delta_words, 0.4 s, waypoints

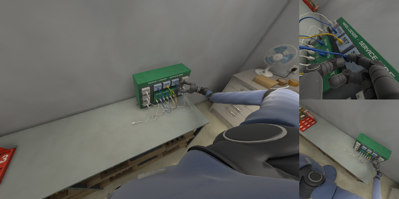R 293 654 809, -94 -4 35, 24 -79 57, 0, tips 0 -22 168, 15 3 171, -15 -25 119. Base. Head -24 47. Camera 926, 0 73 68, 100 1 0

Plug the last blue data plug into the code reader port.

R left 5 up 1 away 10 tipaway 0 open 1t500513495i500482489m500500500
